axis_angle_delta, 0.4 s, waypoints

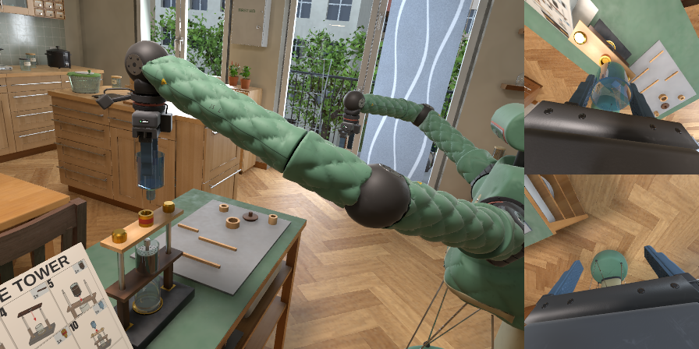R 658 -185 261, 0 0 -100, 0 -100 0, 110. L 801 793 391, 0 0 -100, 61 -79 0, 59. Base. Camera 244 1307 660, 45 -82 -35, -86 -51 10

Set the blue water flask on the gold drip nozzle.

right position: 0.0 0.0 0.0; rotation: 0.92 0.36 -0.17 0.1
left position: -0.7 2.3 -2.0; rotation: 0.97 0.11 0.21 0.2; gripper: 4.9
base: 0.0 0.0 0.0
